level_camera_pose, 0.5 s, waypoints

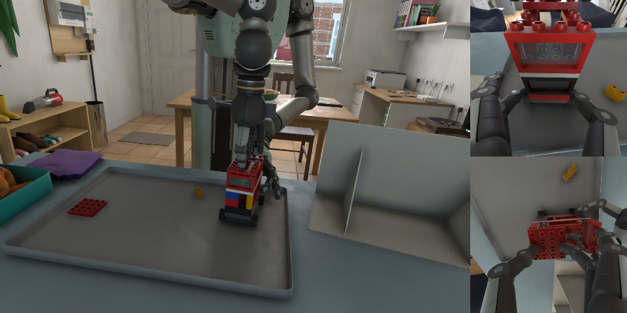R 36 243 584, 0 100 -1, 25 1 97, 35, tips 0 -27 145, 23 80 144, 0 27 147, -23 80 144. L 60 362 672, -21 44 -88, -96 7 26, 58, tips 0 39 145, 23 -77 145, 0 -36 147, -23 -78 145. Base. Camera 410, 2 38 92, 100 -6 0
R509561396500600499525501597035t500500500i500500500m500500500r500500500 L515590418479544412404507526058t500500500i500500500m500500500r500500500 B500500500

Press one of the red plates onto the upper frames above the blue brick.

R509561396500600499525501597021t500514496i500498501m500478493r500498501 L515590418479544412404507526043t500481496i500499499m500529492
